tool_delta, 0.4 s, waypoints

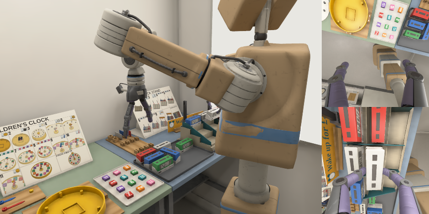R 321 453 1408, -8 99 7, 69 11 -72, 34, tips 0 -28 146, 0 22 146. L -88 297 780, 0 100 0, 50 0 87, 126, tips 0 75 146, 0 -74 147. Base. Camera 636, -1 29 96, 100 3 0

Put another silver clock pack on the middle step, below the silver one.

R498503532495497500485t500513496i500482494 L500500500 B500500500
